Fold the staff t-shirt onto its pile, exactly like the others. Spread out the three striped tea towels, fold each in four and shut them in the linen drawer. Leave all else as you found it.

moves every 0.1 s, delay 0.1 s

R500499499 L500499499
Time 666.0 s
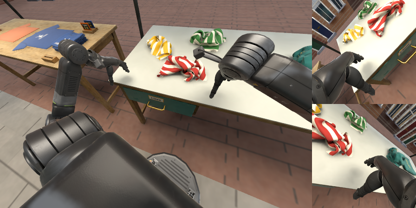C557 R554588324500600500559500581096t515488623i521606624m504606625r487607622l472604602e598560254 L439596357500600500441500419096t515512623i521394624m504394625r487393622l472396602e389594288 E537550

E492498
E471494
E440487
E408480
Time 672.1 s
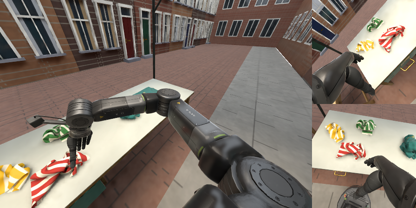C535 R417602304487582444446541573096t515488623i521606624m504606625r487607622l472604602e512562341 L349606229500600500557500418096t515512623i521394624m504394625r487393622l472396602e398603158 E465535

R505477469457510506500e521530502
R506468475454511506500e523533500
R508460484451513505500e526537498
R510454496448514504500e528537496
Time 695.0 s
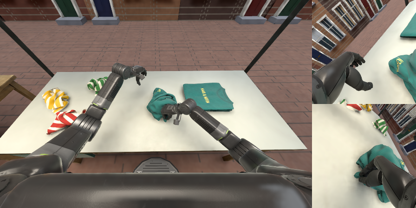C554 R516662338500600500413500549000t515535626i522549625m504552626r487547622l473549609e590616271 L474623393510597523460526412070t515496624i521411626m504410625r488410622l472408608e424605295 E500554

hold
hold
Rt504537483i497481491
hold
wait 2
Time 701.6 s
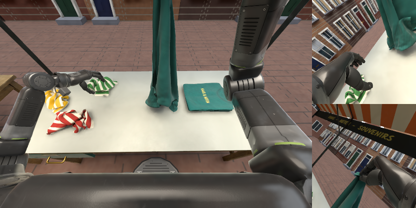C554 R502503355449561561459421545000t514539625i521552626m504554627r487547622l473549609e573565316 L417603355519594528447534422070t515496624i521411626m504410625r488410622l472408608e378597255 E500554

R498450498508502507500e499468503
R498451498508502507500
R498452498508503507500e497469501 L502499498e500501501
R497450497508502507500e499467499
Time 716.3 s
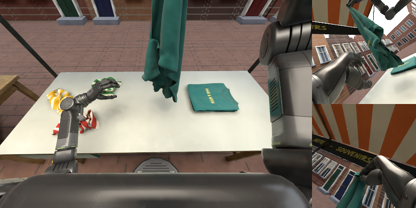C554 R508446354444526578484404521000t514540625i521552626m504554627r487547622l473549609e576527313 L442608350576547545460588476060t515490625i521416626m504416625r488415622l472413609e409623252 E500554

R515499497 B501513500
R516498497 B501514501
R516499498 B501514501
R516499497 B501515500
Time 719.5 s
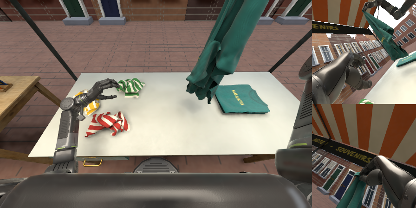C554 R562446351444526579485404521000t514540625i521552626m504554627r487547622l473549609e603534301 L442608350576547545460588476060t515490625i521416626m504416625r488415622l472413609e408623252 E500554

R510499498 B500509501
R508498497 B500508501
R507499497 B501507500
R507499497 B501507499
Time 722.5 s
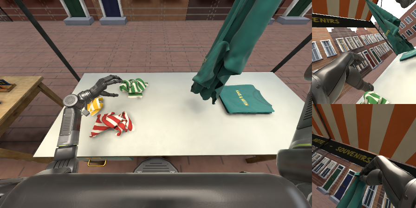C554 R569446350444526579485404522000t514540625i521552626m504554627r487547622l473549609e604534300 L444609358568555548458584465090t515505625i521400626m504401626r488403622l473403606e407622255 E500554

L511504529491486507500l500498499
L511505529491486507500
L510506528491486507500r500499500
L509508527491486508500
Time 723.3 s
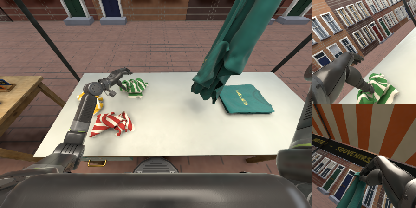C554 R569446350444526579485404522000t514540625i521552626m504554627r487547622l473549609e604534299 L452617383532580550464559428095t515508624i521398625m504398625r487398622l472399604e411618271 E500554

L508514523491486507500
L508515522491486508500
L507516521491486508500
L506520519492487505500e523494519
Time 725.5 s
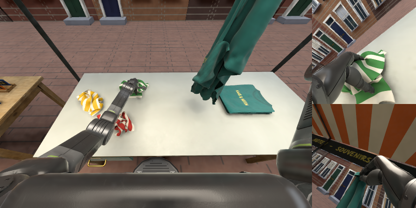C554 R569446350444526579485404522000t514540625i521552626m504554627r487547622l473549609e604534299 L457658406499595531501531405095t515508624i521398625m504398625r487398622l472400604e437610292 E500554

hold
Lt500495500i500503500m500505500r500504500l500504502
hold
Lt500495500i500504500m500505500r500504500l500504502
Lt500496500i500504500m500505500r500504500l500504502
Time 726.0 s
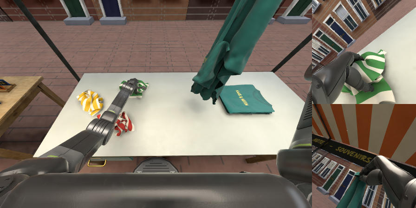C554 R569446350444526579485404522000t514540625i521552626m504554627r487547622l473549609e604534299 L457658406499595531501531405086t515503624i521401626m504403625r488401622l472404606e437610292 E500554

Lt500495500i500504500m500505500r500504500l500504502
Lt500495500i500504500m500505500r500504500l500504502
Lt500495500i500504500m500505500r500504500l500505502
Lt500495500i500504500m500505500r500504500l500505501
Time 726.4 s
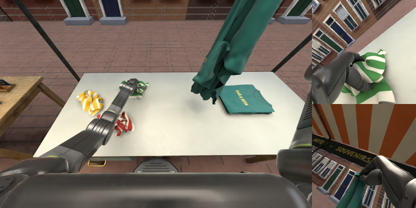C554 R569446350444526579485404522000t514540625i521552626m504554627r487547622l473549609e604534299 L457658406499595531501531405076t515498624i521406626m504408625r488406622l472408608e437610292 E500554

Lt500495500i500504500m500505500r500505500l500505501
Lt500496500i500504500m500505500r500505500l500504500
Lt500496500i500504500m500505500r500505500l500504500
Lt500496500i500504500m500505500r500505500
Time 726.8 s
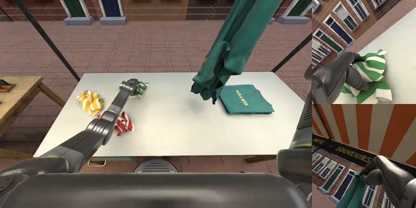C554 R569446350444526579485404522000t514540625i521552626m504554627r487547622l473549609e604534299 L457658406499595531501531405064t515492624i521411626m504415625r488413622l473416610e437610292 E500554

Lt500496500i500504500m500505500r500505500l500504500
Lt500496500i500504500m500505500r500505500l500504500
Lt500496500i500505500m500505500r500505500
Lt500496500i500505500m500505500r500505500l500504500
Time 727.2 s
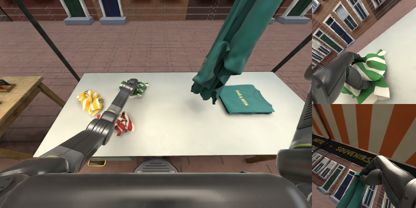C554 R569446350444526579485404522000t514540625i521552626m504554627r487547622l473549609e604534299 L457658406499595531501531405054t515488624i521416625m504420626r488419622l473421610e437610292 E500554

Lt500496500i500505500m500505500r500505500
Lt500496500i500505500m500505500r500505500l500504500
Lt500496500i500505500m500505500r500505500l500504500
Lt500496500i500505500m500506500r500505500l500504500
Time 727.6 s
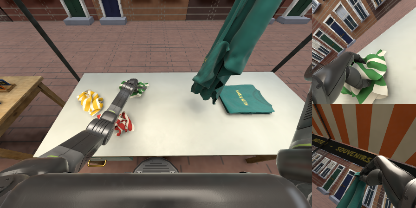C554 R569446350444526579485404522000t514540625i521552626m504554627r487547622l473549609e604534299 L457658406499595531501531405046t515484624i521421626m504426626r488424622l472425610e437610292 E500554

Lt500496500i500505500m500506500r500505500l500504500
Lt500495500i500506500m500506500r500505500l500504500
Lt500495500i500506500m500506500r500505500l500505500
Lt500495500i500506500m500506500r500505500l500505500
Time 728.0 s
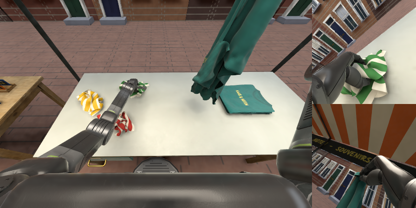C554 R569446350444526579485404522000t514540625i521552626m504554627r487547622l473549609e604534299 L457658406499595531501531405033t515479625i521428626m504433626r488432622l472431610e437610292 E500554

Lt500495500i500506500m500506500r500505500l500505500
Lt500494500i500506500m500506500r500506500l500506500
Lt500494499i500506499m500507499r500506500l500506500
Lt500493500i500507500m500507499r500506500l500506500
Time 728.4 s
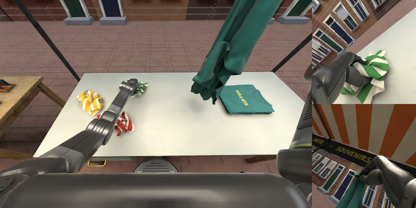C554 R569446350444526579485404522000t514540625i521552626m504554627r487547622l473549609e604534299 L457658406499595531501531405022t515474625i521435626m504440626r488439622l472438610e437610292 E500554

Lt500494500i500506500m500507499r500506500l500506500
Lt500494500i500505500m500506500r500506500l500506500
Lt500492499i500507499m500506499r500506500l501506500
Lt500491499i500507499m500507499r500506499l501506500
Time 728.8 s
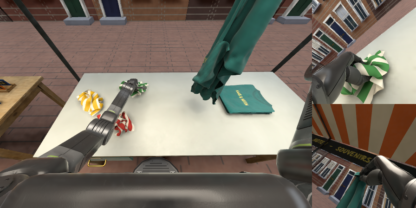C554 R569446350444526579485404522000t514540625i521552626m504554627r487547622l473549609e604534299 L457658406499595531501531405014t516471625i521440626m504445627r488445622l472444610e437610292 E500554

Lt499496499i500507500m500507499r500507499l500506499
Li500506500m500507499r500506499
Li500507499
Li500508498
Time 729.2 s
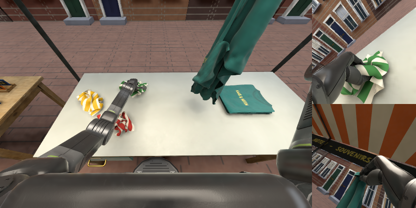C554 R569446350444526579485404522000t514540625i521552626m504554627r487547622l473549609e604534299 L457658406499595531501531405008t515471625i521446626m504450627r487451622l472451609e437610292 E500554

Lt501482496i500508497m500505497
Lt502470490i499513494m501508495
Lt504462485i498517492m501511494
Lt503465485
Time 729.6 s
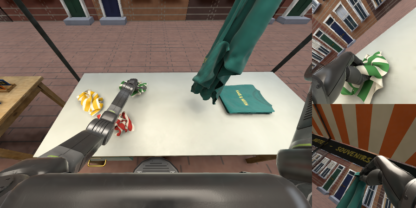C554 R569446350444526579485404522000t514540625i521552626m504554627r487547622l473549609e604534299 L457658406499595531501531405003t516467625i521449626m505450627r487451622l472451609e437610292 E500554

hold
Li497518492
Lt502467485
hold
Lt503467485
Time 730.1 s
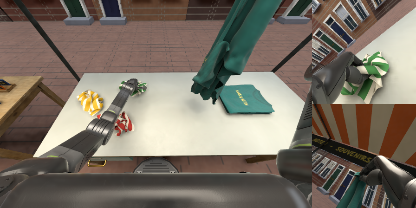C554 R569446350444526579485404522000t514540625i521552626m504554627r487547622l473549609e604534299 L457658406499595531501531405002t516466625i520449626m504450627r487451622l472451609e437610292 E500554

Li499519491
L498492499501500500500
L498478499503500500500
L496463500505500500500
L493450500506500500500i497518492
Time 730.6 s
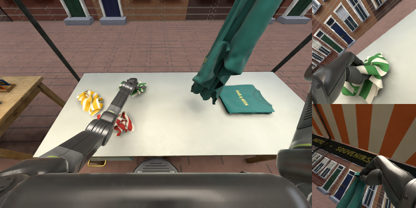C554 R569446350444526579485404522000t514540625i521552626m504554627r487547622l473549609e604534299 L457654406499595533501533405002t517466625i522450626m505450627r487451622l472451609e436611291 E500554

L489448500507500500500e476496500
L486452500508500500500e473495500
L484464500507500500500t503466485i498519491
L483476500506500499500
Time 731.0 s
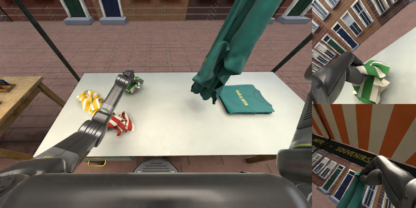C554 R569446350444526579485403521000t514540625i521552626m504554627r487547622l473549609e604534299 L453634407499591542501542409002t516466625i520449626m504450627r487451622l472451609e428611290 E500554

L479487500505498500500
L472494500504496500500
L465496500503495500500
L457497500502495500500
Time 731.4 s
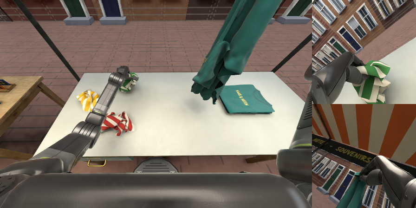C554 R569446350444526579485404522000t514540625i521552626m504554627r487547622l473549609e604534299 L444627407498588548503548413002t516466625i522449626m504449627r487451622l472451609e423611288 E500554

L452496501502496500500
L447497501502495500500
L444497501503495501500
L442498500503495501500
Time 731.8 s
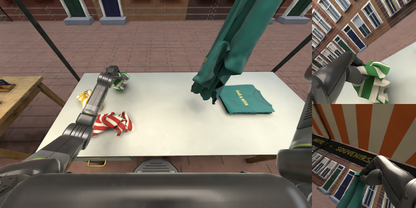C554 R569446350444526579485404522000t514540625i521552626m504554627r487547622l473549609e604534299 L423626408494586551510551415002t516466625i522449626m504449627r487451622l472451609e413609286 E500554

L442497500502495500500
L443497500502495500500
L446498500503495500500
L450499499503495500500
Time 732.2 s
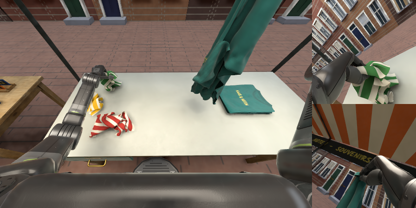C554 R569446350444526579485404522000t514540625i521552626m504554627r487547622l473549609e605534299 L399626409490584553515554417002t516466625i522449626m504449627r487451622l472451609e404604284 E500554

L454498499502495501500
L461498499502495501500
L468502499502496500500
L474509498
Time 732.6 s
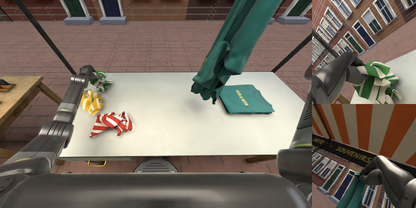C554 R569446350444526579485404522000t514540625i521552626m504554627r487547622l473549609e605534299 L380626409486582555521557420002t516466625i522449626m504449627r487451622l472451609e400600285 E500554

L480520499501499501500
L483536499
L488543499500500500500
L491537499
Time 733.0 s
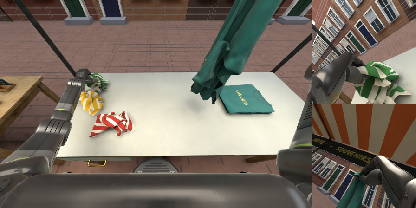C554 R569446350444526579485404522000t514540625i521552626m504554627r487547622l473549609e605534299 L373635409484582555521557421002t516466625i522449626m504449627r487451622l472451609e400598287 E500554

L494522499
hold
hold
L500499498
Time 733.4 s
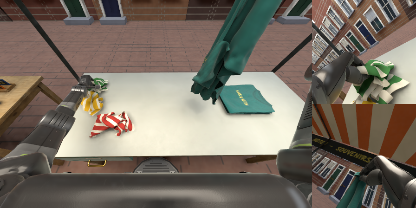C554 R569446350444526579485404522000t514540625i521552626m504554627r487547622l473549609e605534299 L370646409485582555522558421002t516466625i522449626m504449627r487451622l472451609e402594292 E500554

hold
hold
hold
hold
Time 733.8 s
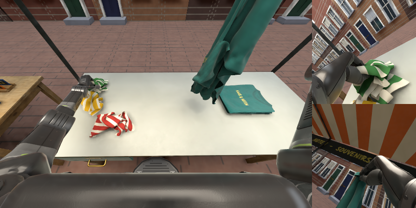C554 R569446350444526579485404522000t514540625i521552626m504554627r487547622l473549609e605534299 L370646409485582555522557421002t516466625i522449626m504449627r487451622l472451609e402594292 E500554

L502498499
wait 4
Lt503467485
Lt501477491i498509496m500503496r499494502l498493502
Lt499506501i500481503m499480501r498474503l496474504
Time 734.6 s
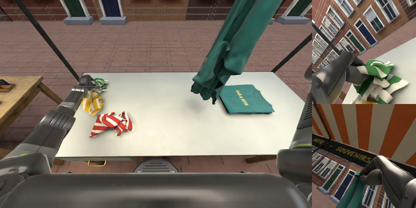C554 R569446350444526579485404522000t514540625i521552626m504554627r487547622l473549609e605534299 L370646409485582555522557421002t516466625i522449626m504449627r487451622l472451609e402594292 E500554

Lt499530500i500466501m499463500r497459500l498463501
Lt499539500i499463499m500461498r501464498l504469497
Li499477498m500476497r503480497l504480495
Lt500512499i499487498m500490498r503492498l503491497
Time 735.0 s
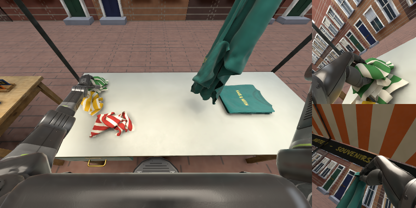C554 R569446350444526579485404522000t514540625i521552626m504554627r487547622l473549609e605534299 L370646409485582555522557421057t515489626i522419628m504416628r485413624l470416611e402594292 E500554

Ll500493497
Lm500499500l500495498
hold
hold
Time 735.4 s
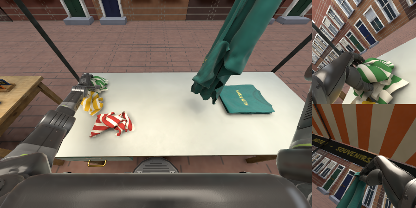C554 R569446350444526579485404522000t514540625i521552626m504554627r487547622l473549609e605534299 L370646409485582555522557421080t515501625i521406626m504406626r488405622l473407608e402594292 E500554

L502486496498500499500t500505500i500495500m500495500r500495500l500495498
L502472493496500499500
L502460487495500499500e479507476
L505456484494500498500e476500478
